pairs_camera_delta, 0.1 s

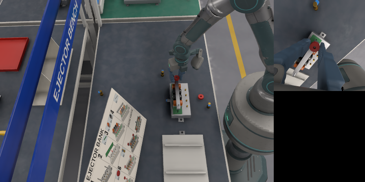R 221 -73 1382, 6 55 83, 96 -27 11, 28. Base. Camera 1227, -6 -56 -83

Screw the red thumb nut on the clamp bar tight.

position x=+0 y=+3 z=-1 rotation rx=+0.5 ry=+6.0 rz=+9.8 grip=-10 | base forward=+0 left=+0 turn_left=+0.0
